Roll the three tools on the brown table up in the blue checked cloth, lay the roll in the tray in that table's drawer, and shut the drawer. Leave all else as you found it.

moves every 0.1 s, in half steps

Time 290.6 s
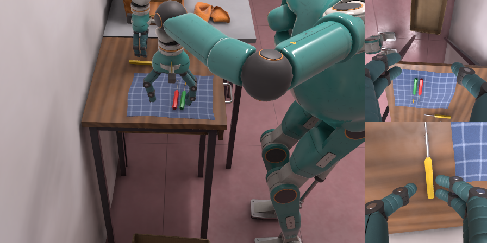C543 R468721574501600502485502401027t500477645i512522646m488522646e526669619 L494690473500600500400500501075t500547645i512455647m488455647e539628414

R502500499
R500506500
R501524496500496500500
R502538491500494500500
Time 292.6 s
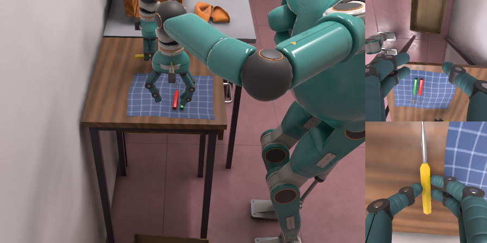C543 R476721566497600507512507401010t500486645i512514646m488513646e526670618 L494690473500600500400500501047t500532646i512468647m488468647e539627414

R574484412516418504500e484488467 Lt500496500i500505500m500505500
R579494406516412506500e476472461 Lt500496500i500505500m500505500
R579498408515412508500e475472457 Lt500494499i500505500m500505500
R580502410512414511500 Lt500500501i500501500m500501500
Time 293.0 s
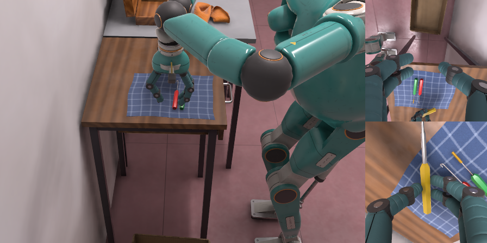C543 R491720548487598514563519425010t500486645i512514646m488513646e522666610 L494690473500600500400500501037t500527645i512473646m488473646e538628414

R580506410510414512500 Lt500500501
R580508410508414514500 Lt500502501
R572514418506420513500
R552530441503442510500
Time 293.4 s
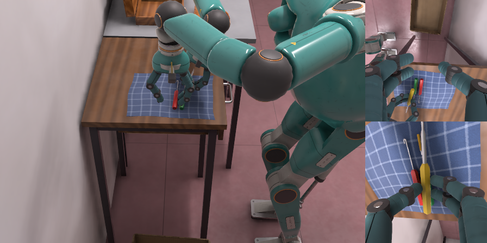C543 R508722527469595505593532483010t500486645i512514646m488513646e519666599 L494690473500600500400500501036t500527646i512474646m488474646e538628414

R530540466502468506500
R513538486501486502500
R501526498t500505499i500496499m500496499
R498510501t500501500i500499500m500499500
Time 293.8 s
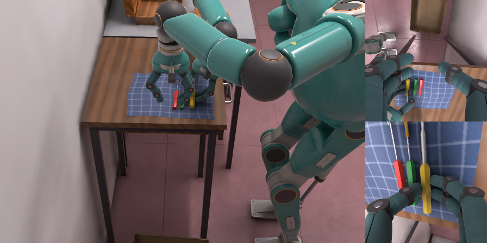C543 R510729524467594503594533493011t500486645i512514646m488514646e520669596 L494690473500600500400500501036t500527646i512474646m488474646e538628414

R498496501t500499500i500501500m500501500
R500494500t500498500i500502500m500502500
Rt500497500i500503500m500503500
hold
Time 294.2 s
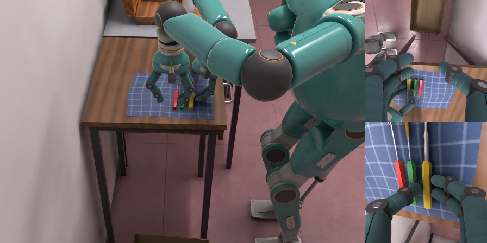C543 R510728524467594503594533493016t500483645i512516647m488516647e520669596 L494690473500600500400500501036t500527646i512474646m488474646e538628414

Rt500498500i500503500m500503500
Rt500498500
hold
R500494500 L506506507
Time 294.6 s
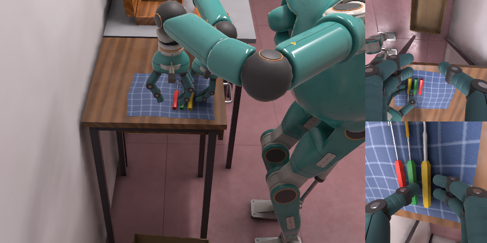C543 R510728524467594503594533492020t500481645i512518647m488518647e520669596 L494690473500600500400500501036t500527646i512474646m488474646e538628414

R504474501 L520524525500502500500
R509458508499500498500t500494500i500506500m500506500 L536542544
R516458527499500490500t500492500i500508500m500508500 L542550550499504498500
R525470551501500481500 L542550552
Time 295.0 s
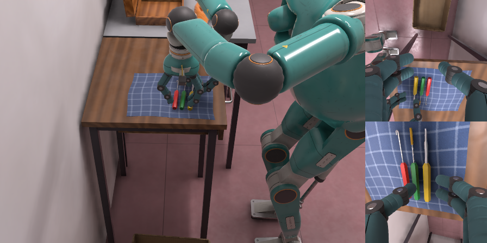C543 R513720528472596502596529492031t500475646i512523647m488523647e519666599 L501699482500600500400500503036t500527646i512474646m488474646e536631416

R535488575498500473500 L540548553502504499500
R541502590499500467500 L540548553502504499500
R542512594498500465500 L542548550499504498500
R536516581497500470500 L542548550
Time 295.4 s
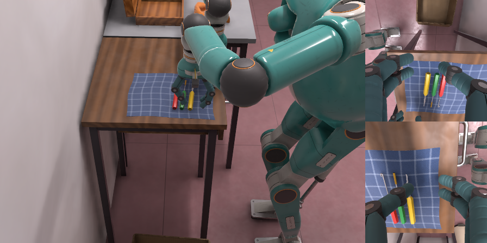C543 R523721546495600500600505492036t500473645i512526647m488526647e524665618 L511710493501600499400501506036t500527646i512474646m488474646e530638422

R520510546499500482500 L540548551502502499500
L542548550502504499500e476532538
R500500500 L542548550499504498500
L534542544
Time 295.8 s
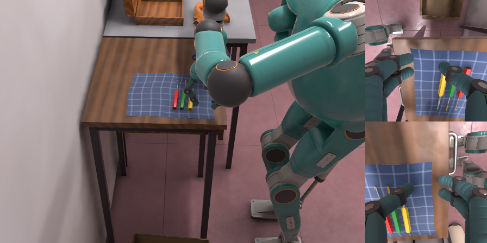C543 R525722550500600500600500492036t500473645i512526647m488526647e527665625 L519719503502600500400502508036t500527646i512474646m488474646e525646431

L520524525
L506506507502500499500
hold
hold
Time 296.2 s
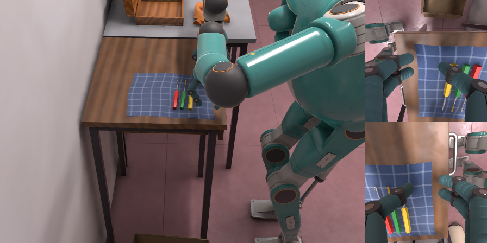C543 R525722550500600500600500492036t500473645i512526647m488526647e527665625 L521722506502600500400502508036t500527646i512474646m488474646e524649433

R492526502501500502500 L501526504
R487550504 L502550506501500502500
R490550503 L503550503
R496536501 L502536499
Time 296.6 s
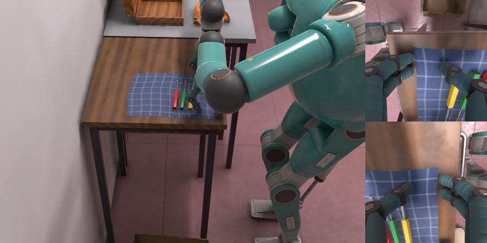C543 R523731551499600500600501492036t500473645i512526647m488526647e528669625 L521731507502600500400502508036t500527646i512474646m488474646e524654435

R500520500 L500520500
hold
hold
R496506501t500505500i500496500m500496500 L499510498t500496501i500504501m500504501
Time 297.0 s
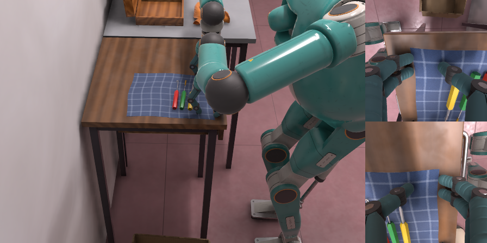C543 R523732551499600500600501492036t500473645i512526646m488526646e529670625 L521731507500600500400500508035t500526645i512474646m488474646e524655435

R494506500 L498508499
R492508500 L496508499m500505500
R492508500t500505500i500496500m500496500 L493508498t500495500i500506500m500506500
R492508502t500505500i500496500m500496500 L493510498t500495500i500506500m500506500
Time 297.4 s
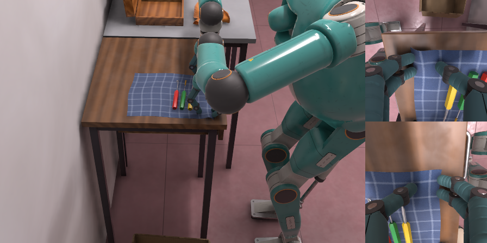C543 R522732551499600500600501492028t500478645i512524646m488523646e529670625 L520731507501600500400501508028t500522645i512476647m488478647e524655435

R490506503m500496500 L493510498t500495500m500505500
R490506503t500504500i500496500m500496500 L493508498t500495500i500506500m500506500
R492506502t500504500i500496500m500496500 L491508498i500506500m500506500
R492506502t500504501m500496501 L491508498t500496501i500506500m500506500
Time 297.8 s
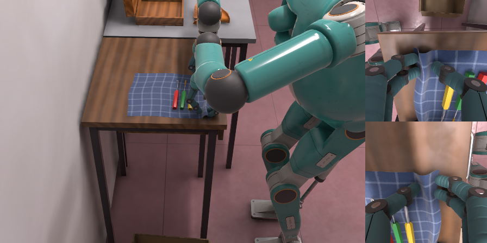C543 R520732551499600500600501492019t500484645i512520646m488519646e529669625 L519731507501600500400501508016t500516645i512481647m488485647e524655435

R490504503i500496501m500496501 L493506498t500496501i500506500m500506500
R490504501t500504500m500496500 L493506498t500496501i500506500m500506500
R492504500t500505500i500496500m500495500 L493506498t500496501i500506500m500506500
R494504502t500504500i500495500m500494500 Lt500495500i500506500m500506500
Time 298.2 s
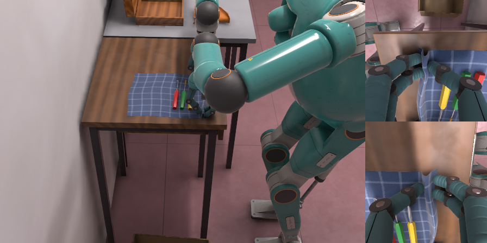C543 R519732551499600500600501492010t500489645i512517647m488515647e528669624 L517731507501600500400501508004t500510645i512487647m488491647e524654435

Rt500504500m500495500 Lt500495500i500506500m500506500
Rt500504500i500495500m500495500 Lt500495500i500506500m500506500
Rt500504500i500495500m500495500 Lt500495500i500506499m500506499
Rt500504500i500495500m500495500 L499506498t500500499i500506500m500506499
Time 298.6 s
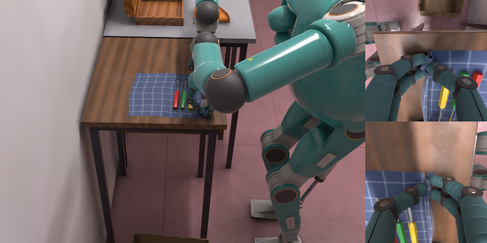C543 R519732551499600500600501492000t500493645i512512647m488510647e528669625 L517731507501600501400501508000t500507646i512492647m488494648e524654435

R498502501t500504500i500495500m500495500 L499506498t500500499i500506499
R496494501t500504500i500495500m500495500 L498498499i500506499m500503498
R494486502t500504500i500495500m500494500 L496488499t500496499i500503499m500504498
R494480502i500494500m500493499 L496480499499500498500t500491496i500505497m500507496
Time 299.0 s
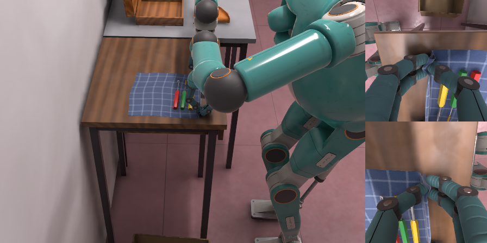C543 R518730551499600500600501492000t500495646i512508647m488507648e528668625 L517729507502600500400502508000t500509646i512495647m488496647e524654435

R498480501t500501499i500493499 L498480499t500486494i500509495m500511495
R500488500i500492499m500493498 L498488499t500485493i500510495m500512495
R500496500t500507497i500495497m500494497
Rt500512495i500493496m500491496 L500500500
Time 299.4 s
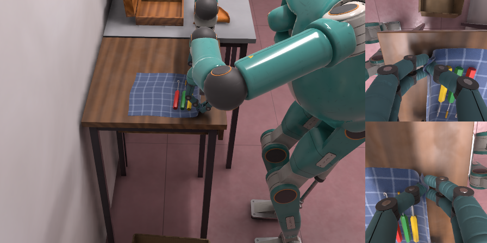C543 R518728551499600500600501492000t500493647i512505648m488505648e527667625 L516727507502600500400502508000t500508646i512496646m488496647e523652435

Rt500517492i500490494m500488494
Rt500517492i500488494m500487494
hold
hold
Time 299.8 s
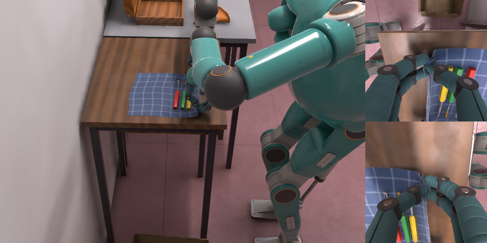C543 R518728551499600500600501492000t500495646i512506647m488505648e527667625 L516727507502600500400502508000t500508646i512496646m488496647e523652435

hold
hold
R496500501501500496500 L498500501499500496500
R482490503499500475500 L483492499497500482500
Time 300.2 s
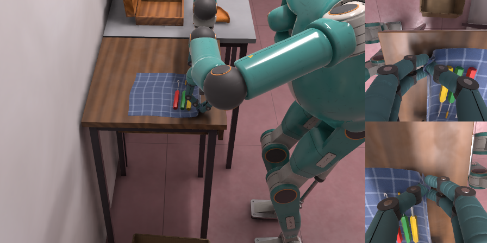C543 R517727551503600500600497492000t500495646i512506647m488505648e527666625 L516727507505600499400505508000t500508646i512496646m488496647e523652435

R464480506498500457500 L466484497496500466500
R452482508497500447500 L456484498495500456500
R452492508496500445500 L456492498497500453500
R452502506497500449500 L456498498497500455500
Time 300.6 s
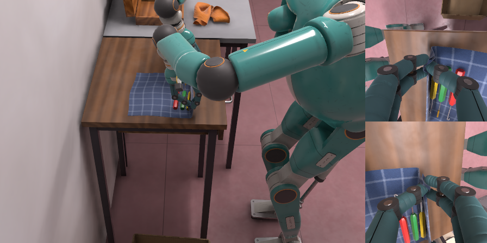C543 R508724552540592497591460492000t500495646i512506647m488505648e524665619 L508723508536593497407536507000t500508646i512496646m488496647e520652443

R452510506497500453500 L458504498496500457500
R458514506498500459500 L464508498496502464500
R462518507498500465500e483498422 L468512499496502472500
R473514506500498477500t500513493i500491495m500489494e487490435 L470514498497500476500
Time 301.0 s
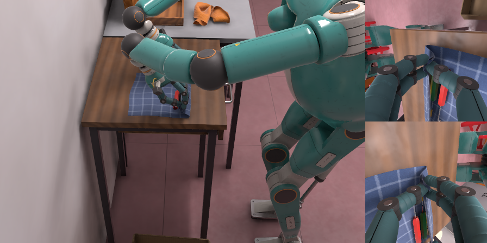C543 R500726553565576494576435494000t500495646i512506647m488505648e520666603 L500724508559581496419559507000t500508646i512496646m488496647e517657458

R485506505502498491500t500502497i500499498m500499497e494492464 L470514498498500478500
Rt500490499i500509499m500509499 L474514497496500478500
R497504505t500486500i500512500m500512500 L483508499496500487500t500491495i500504497m500506496
Rt500485500i500513500m500513500 L493504498t500502498i500495499m500496498
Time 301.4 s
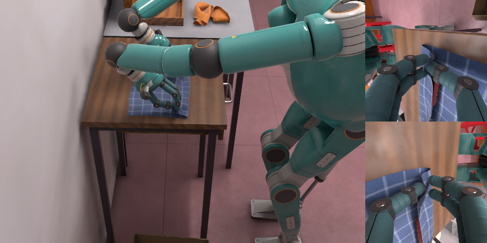C543 R499727554566575495574433494010t500486645i512514646m488513647e519665599 L496726508568573495427569506000t500508645i512496646m488496647e517661474

R498500499500500500500t500491500i500507500m500508500 L496502499t500510500i500487500m500487499
R498500499t500497500i500503500m500503500 Lt500512501i500486501m500486500
R496502501 L496502501i500488501m500488501
R496502501501500502500t500496500i500504500m500504500 Li500495500
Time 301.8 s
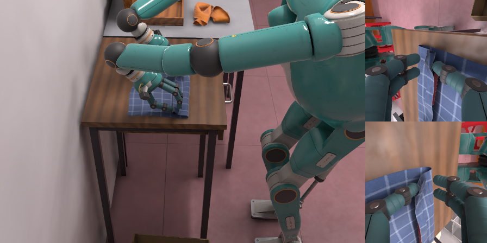C543 R498727553566575494574433494021t500480645i512518646m488518647e519665598 L495726508568573495427568506019t500519646i512482647m488483646e517661476

R496500501502500520500t500493500i500508500m500508500 L496500501t500501500m500498500
R496498501504500541500t500493500 Lt500501500i500499500m500499500
R496496501503500545500m500505500 L496500501501500510500t500508499i500492500m500492500
R494498500503500539500 L496500499501500525500
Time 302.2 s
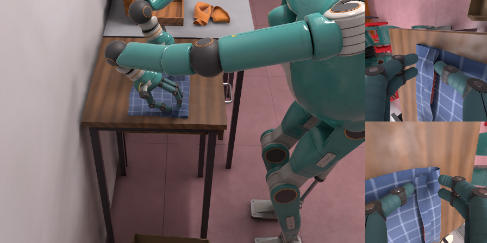C543 R497727554544590497589456493035t500473645i512526646m488526647e520663609 L494726509564577495424564506027t500523645i512479646m488478647e517661475

R494498500501502533500 L495498497503500532500t500506500
R487500500501502533500e504480536 L496498499503500539500m500497500
R473500502501500539500 L492496502503500547500
R459498502503500539500 L484496503504500551500
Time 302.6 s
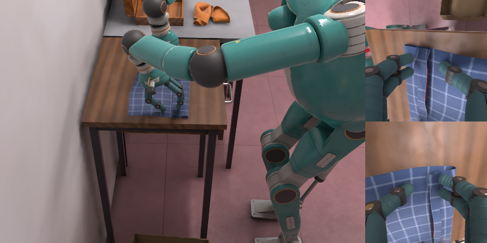C543 R492727554518598499598482492036t500473646i512526646m488526647e521659616 L492726508537593496407537507036t500527646i512474646m488474647e516654457

R447496503503500530500 L472498504505500546500
R436492502500500523500 L457498504505500538500
R425488501500500515500 L445494506503500530500
R421484500501500510500 L437492506500500523500
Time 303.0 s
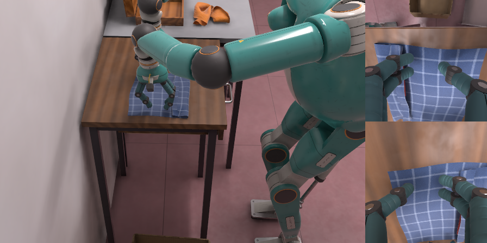C543 R477725555503600500600497492036t500473646i512526646m488526647e520656614 L481726509510599499401510508036t500527646i512474646m488474647e517650450

R421484500500500508500 L428488504500500515500
R435486500 L422484504501500510500
R467492501 L421484507500500508500
R492498500501500502500 L437488506500500506500
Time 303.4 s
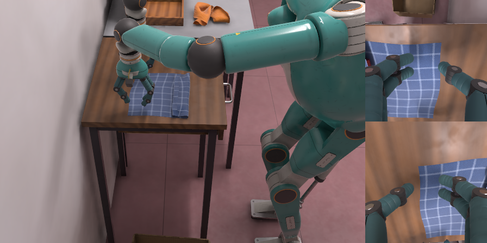C543 R466722555500600500600500492036t500473646i512526646m488526647e518654608 L465723511503600500400503508036t500527646i512474646m488474647e515649459

L468492503
hold
hold
hold
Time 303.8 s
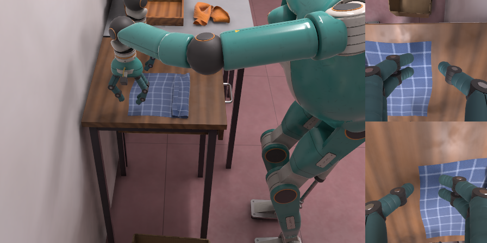C543 R466722555500600500600500492036t500473646i512526646m488526647e518654608 L462722511502600500400502508036t500527646i512474646m488474647e515649462

R504526499499500498500 L508526498499500498500
R505550496501500496500 L513550496501500496500
R505552496 L510552497
R501536498 L501534498
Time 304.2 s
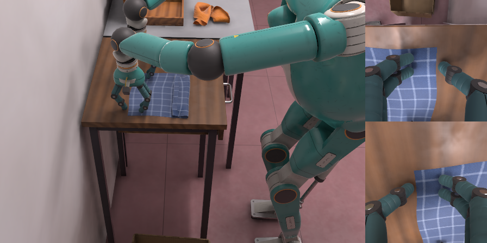C543 R467731554502600501600498492036t500473646i512526646m488526647e518659605 L464730510504600500400504508036t500526645i512474646m488474647e515653462

R500520500 L502520499
hold
Lt500502500
R500510500499500498500 Lt500502501
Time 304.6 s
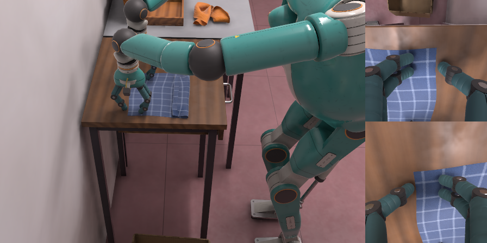C543 R467732554501600500600499492036t500474645i512526646m488526646e518659605 L464731511503600500400503508035t500526645i512474646m488474647e515654462

Rt500503500i500497500m500496500 Lt500497501i500504500m500504500
R504508501t500504500i500496500m500495500 L506508500t500497501m500505500
R506506500 L508506500i500504500
R508506500i500496500m500495500 L510506499t500495500i500504500m500505500
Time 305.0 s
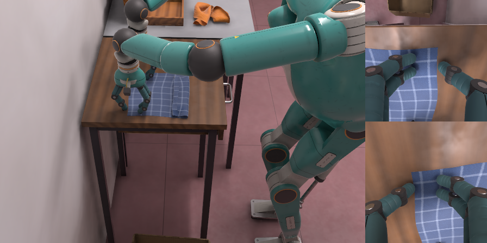C543 R467732554501600500600499492031t500475645i512523646m488522646e518660606 L464730511503600500400503508031t500526646i512478646m488478647e515653461

R509504502t500504500i500496500m500496500 L512508499i500504500m500505500
R511504501t500504500m500496500 L510508499t500495500i500504500m500505500
R509504502t500504500i500496500m500496500 L510506499t500495500i500504500m500505500
R508504500t500504500m500496500 L512506499t500495500i500504500m500505500
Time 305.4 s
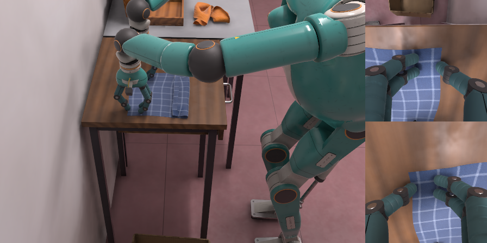C543 R468732554501600500600499492023t500478645i512519646m488518646e519660607 L466730511503600500400503508023t500522646i512482646m488484647e515653460

R508504500t500504500i500496500m500496500 L512506499t500495500i500504500m500505500
R510504499t500504500m500496500 L510506499t500495500i500504500m500505500
R509502502t500504500i500496500m500496500 L510504499t500495500i500504500m500505500
R509502502t500504500m500496500 L510504499t500495500i500504500m500505500
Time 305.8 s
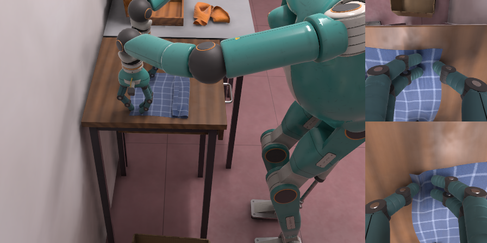C543 R470732554501600500600499492015t500481645i512515646m488513646e519660608 L467730510503600500400503508013t500518646i512486646m488489647e516653459

R508502500t500504500i500496500m500496500e499494504 L508504498t500495500i500504500m500505500
Rt500504500i500496500m500496500e501494502 L506504498t500494500i500504500m500505500
Rt500505500m500495500 Lt500494500i500505500m500505500
Ri500496500m500495500 Lt500494500i500505500m500505500
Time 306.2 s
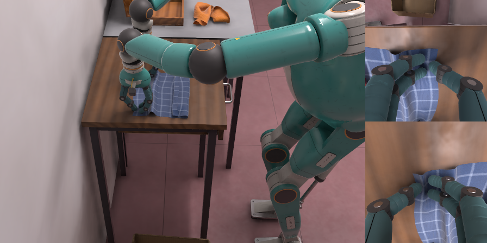C543 R471732554501600500600499492007t500486645i512511646m488509647e519659608 L468730510504600500400504508002t500512646i512491646m488495647e516653458

Rt500505500i500496500m500495500 Lt500494500i500505500m500505500
Rt500505500m500495500 Lt500494500i500505500m500505500
R502500499i500496500m500495500 L502502499t500494500i500505500
R502492501500500500500t500505500i500496500m500495500 L504494499500500500500t500494500i500505500
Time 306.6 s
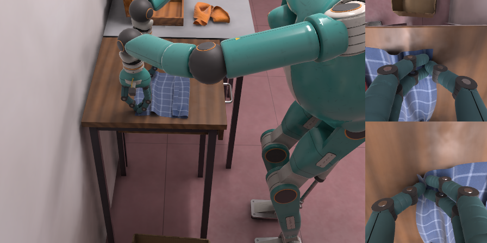C543 R471732554502600500600498492000t500491645i512507646m488503647e519659608 L468730510504600500400504508000t500507646i512496647m488498647e516653458

R502484501501500502500t500505500i500496500 L504486501501500502500t500498499i500501500
R502478499t500505500i500496501 L504478501t500493497i500505498m500506497
R504480499501500502500t500506499i500496500 L504478501501500502500t500488494i500509496m500510495
R502488499t500503499i500499500 Lt500485493i500511495m500512494
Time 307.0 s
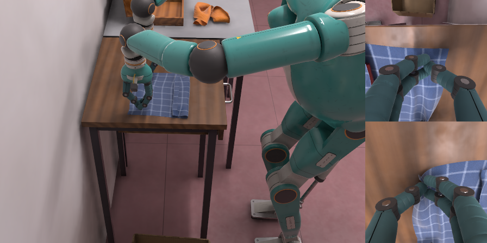C543 R472727554500600500600500492000t500493647i512505648m488503648e519657610 L469726510502600500400502508000t500505646i512498647m488499647e516651456

Rt500508496i500495497m500493497 L500496500t500486493i500511495
Rt500512494i500491496m500489495 Lt500501500i500498500m500497500
Rt500515492i500489494m500487493
Ri500489495m500487494
hold
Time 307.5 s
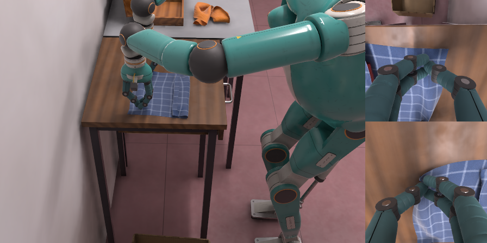C543 R472727554500600500600500492000t500494646i512504647m488502647e519657610 L469726510502600500400502508000t500505646i512496647m488496647e516650456

Lt500499499m500500499
hold
Li500501499m500501499
Lt500498499i500502499
Lm500502499
hold
hold
Lt500498499
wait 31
L498498499
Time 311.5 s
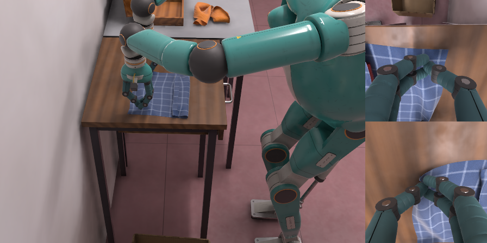C543 R472727554500600500600500492000t500494646i512504647m488502647e519657610 L469726510502600500400502508000t500505645i512496646m488496646e516650456

L494496500t500501500i500498500m500498500
L492494500t500511501i500489501m500489501
L494492502t500520501i500480501m500480501
L494492502t500521500i500480500m500480500
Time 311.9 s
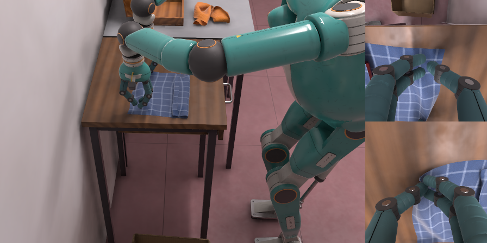C543 R472727554500600500600500492000t500494646i512504647m488502647e519657610 L468725510502600500400502508008t500513646i512488647m488488647e516650457

L494494500
L494494500
L494494500t500502500
L494494500
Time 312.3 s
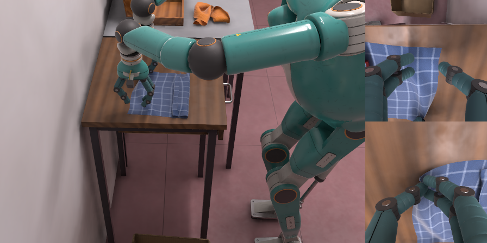C543 R472727554500600500600500492000t500494646i512504647m488502647e519657610 L466723510502600500400502508036t500527645i512474646m488475646e515649457

L494494502
L494492502
L494492500
L494494500
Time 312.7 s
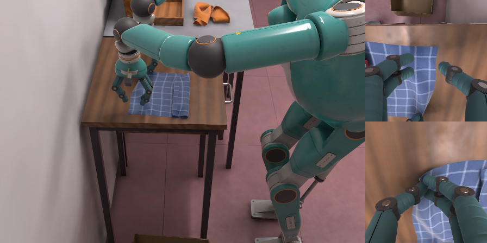C543 R472727554500600500600500492000t500494646i512504647m488502647e519657610 L465722510502600500400502508036t500527645i512474646m488474646e515649458

L494494502
L496496501
hold
hold
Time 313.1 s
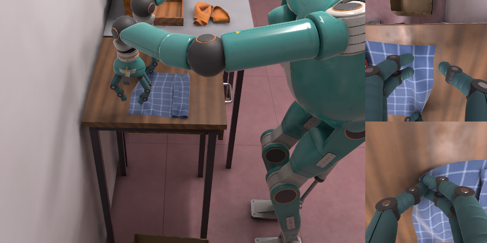C543 R472727554500600500600500492000t500494646i512504647m488502647e519657610 L464721511502600500400502508036t500527645i512474646m488474646e515648459

L502526506499500496500
L501550510498500494500
L502552508
L501536502499500498500
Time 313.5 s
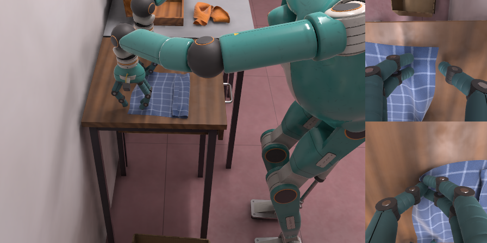C543 R472727554500600500600500492000t500494646i512504647m488502647e519657610 L464729512505600499400505508036t500527645i512474646m488474646e515653463

L500520500
hold
L502508499
R500500500 Lt500502501
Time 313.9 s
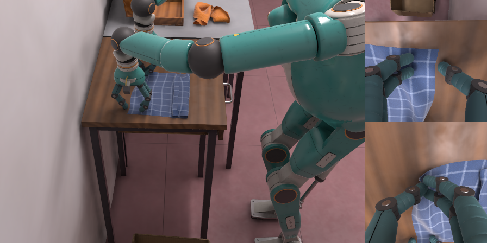C543 R472727554500600500600500492000t500494646i512504647m488502647e519657610 L464730512505600500400505508035t500526645i512474646m488474646e515654464

Lt500497501i500504500m500504500
L506508500i500505500
L508508500t500496500m500504500
L510510499t500495500i500505500m500504500
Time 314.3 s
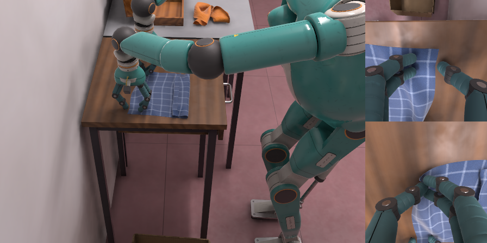C543 R472727554500600500600500492000t500494646i512504647m488502647e519657610 L464730512504600500400504508030t500525646i512478646m488478646e515654464

L512510499i500505500m500504500
L514510498t500495500i500505500m500504500
L512510499t500495500i500505500m500504500
L512508499t500495500i500505500m500504500
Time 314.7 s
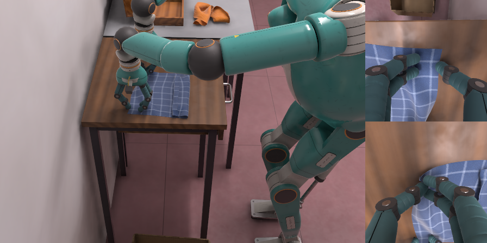C543 R472727554500600500600500492000t500494646i512504647m488502647e519657610 L466730512504600500400504508022t500522646i512484647m488482646e515654462

L512508499t500495500i500505500m500504500
L512508499t500495500i500505500m500504500
L512508499t500495500i500505500m500504500
L512506499t500495500i500505500m500504500
